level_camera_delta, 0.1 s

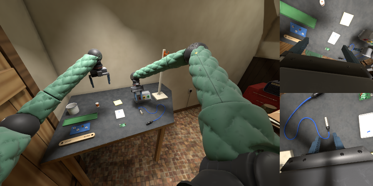R -7 511 743, 17 89 -42, -93 0 -38, 42. L -297 326 676, 0 100 0, 85 0 52, 110. Camera 621, 0 51 86, 100 0 0

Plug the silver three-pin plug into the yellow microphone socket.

R500502499500500500500 L500500500500500500500
